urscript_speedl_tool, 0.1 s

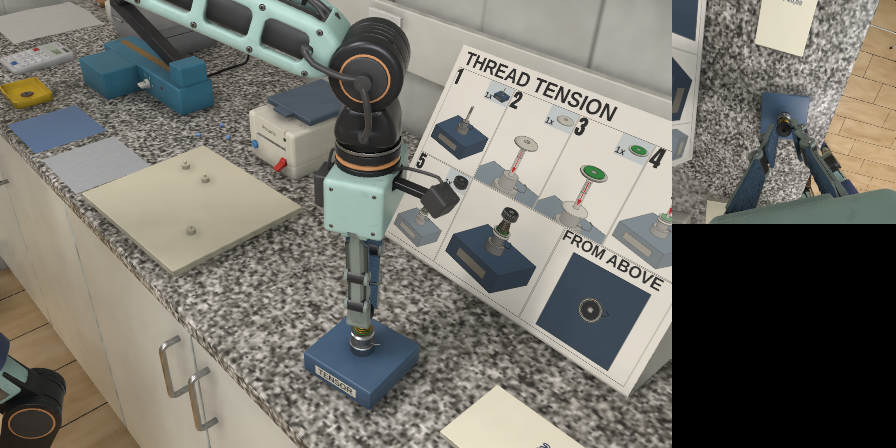R 30 514 577, 0 100 1, -33 0 -94, 23. Base. Camera 621, 0 58 82, 100 0 0

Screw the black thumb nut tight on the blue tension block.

speedl(in_tool([0.000, 0.000, 0.000, 0.00, 0.00, 2.01]), a=5)
rq_move(227)
set_base([0.000, 0.000, 0.00])
